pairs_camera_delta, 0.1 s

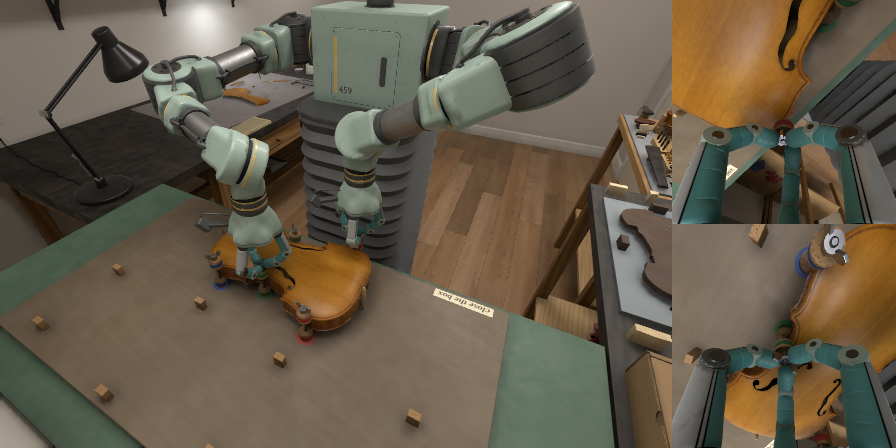R -146 88 662, 0 78 62, 44 -56 70, 10, tips 0 -14 133, 17 4 133, -6 6 130. L 46 33 728, 1 78 62, -68 -45 58, 8, tips 0 11 130, 9 -9 132, -12 4 129. Base. Camera 1392, 0 -78 -62

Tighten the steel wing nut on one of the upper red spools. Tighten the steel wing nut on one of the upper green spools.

R: position x=-1 y=+0 z=+0 rotation rx=-0.4 ry=+0.6 rz=+0.1 grip=+7 thumb thumb_x=+0 thumb_y=-4 thumb_z=+0 index index_x=+3 index_y=+2 index_z=+0 middle middle_x=-5 middle_y=+3 middle_z=+1 | L: position x=-1 y=+0 z=+0 rotation rx=+0.1 ry=+0.1 rz=+0.1 grip=+7 thumb thumb_x=+0 thumb_y=+5 thumb_z=+0 index index_x=+5 index_y=-3 index_z=+0 middle middle_x=-4 middle_y=-3 middle_z=+0 | base forward=+0 left=+0 turn_left=+0.0
